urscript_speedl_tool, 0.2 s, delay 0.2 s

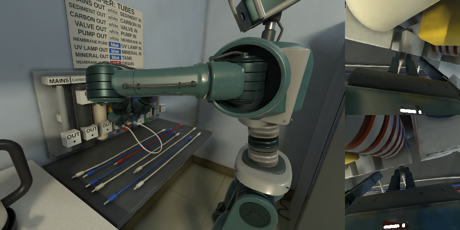R -200 308 844, -46 89 7, 53 20 83, 14. L -248 308 775, -14 81 57, 46 -46 76, 18. Base. Camera 427, 1 30 95, 100 -4 0

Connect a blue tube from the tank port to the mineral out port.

speedl(in_tool([-0.001, 0.004, -0.004, 0.01, 0.00, 0.00]), a=5) # right
rq_move(198) # right
speedl(in_tool([-0.001, 0.001, -0.002, 0.00, 0.00, 0.00]), a=5) # left
rq_move(200) # left
set_base([0.000, 0.000, 0.00])
